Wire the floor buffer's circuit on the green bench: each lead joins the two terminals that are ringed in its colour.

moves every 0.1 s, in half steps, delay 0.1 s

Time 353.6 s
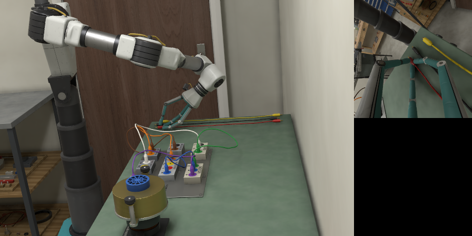C518 R469658727424564503564577497010t500485699i509503697m491503698e463569670

hold
hold
R499490501
R499482501
R499472501
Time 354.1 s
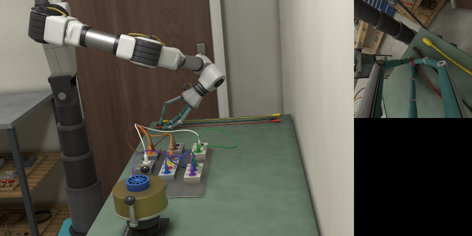C518 R469658727424564503564577497010t500485699i509503698m491504698e463569670

R499468501
R497468503
R497472503
hold
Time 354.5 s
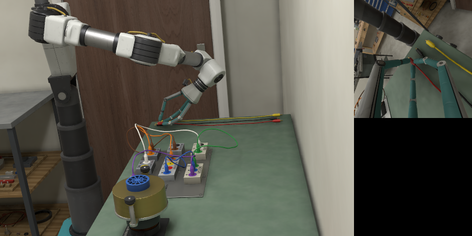C518 R469653727424565503564576497011t500485699i509503698m491505698e464567668

hold
hold
hold
R497474497e504482493
R498446493500498500500
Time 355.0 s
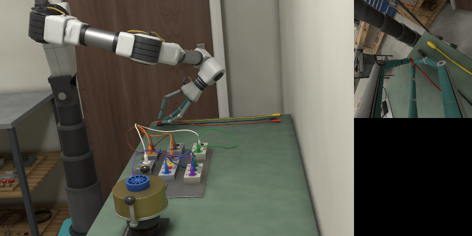C518 R469652727424564503564577497011t500485699i509503698m491505698e464566667

R499404486500494500500
R499374477500492500500
R500358456500488500500e498418449
R499360434500486497500e492402441
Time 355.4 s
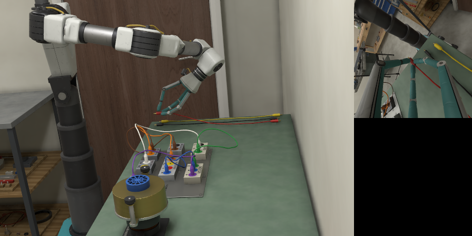C518 R469639725424565501565576499011t500485699i509503698m491505698e464558663

R498386405501482487500e478394423
R497418383500482476500e459406400
R493452369503482465500
R492474364504482457500
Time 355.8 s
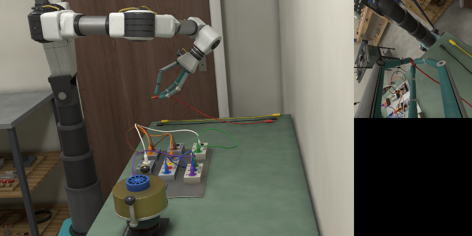C518 R470620710429570495569572505011t500485699i509503698m491505698e461541650

R492486364507482452500
R490490369508482447500
R491492372509482446500
R488492375510482444500e351494373
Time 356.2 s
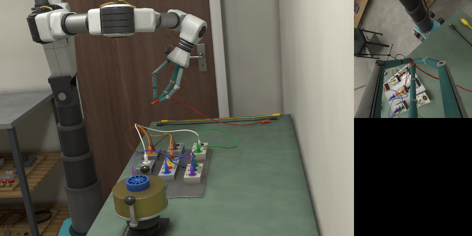C518 R470618686450586491585550516010t500485699i509503698m492505698e445535626

R488494375512484443500e327512378
R488494375513484441500
R486498373515486443500
R488494375515486443500
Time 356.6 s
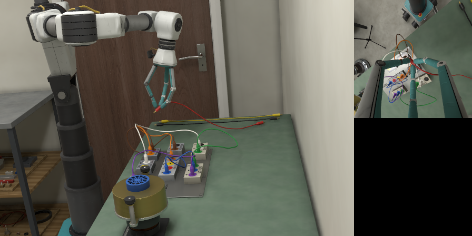C518 R471618665482598495595519527010t500485699i509503698m492505698e418536605

R489496373516488444500
R489498370517488443500
R489500367517490443500
R489504365518494446500e294520514
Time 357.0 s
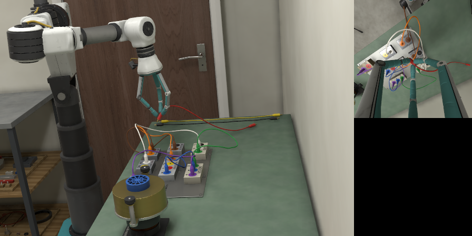C518 R472618644515599505593484534010t500485699i509503698m492505698e382540595

R489514365518496448500e324524526
R492532367518498451500
R493564387517500455500
R494592413513500460500
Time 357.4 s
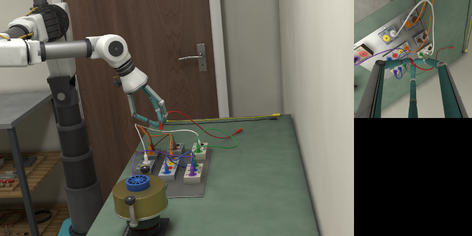C518 R473620622543589517582454534010t500485699i509503698m492505698e351544598

R494604448507500471500e479514508
R496600475504500484500
R498578493501502493500
R500556500
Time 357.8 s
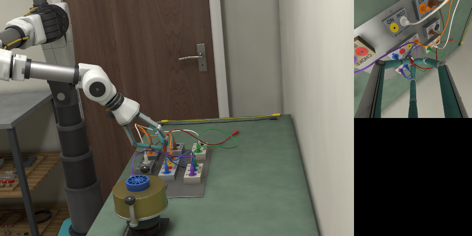C518 R473635610558578523572438530010t500485699i509503698m492505698e344545600

R499532504
hold
hold
hold
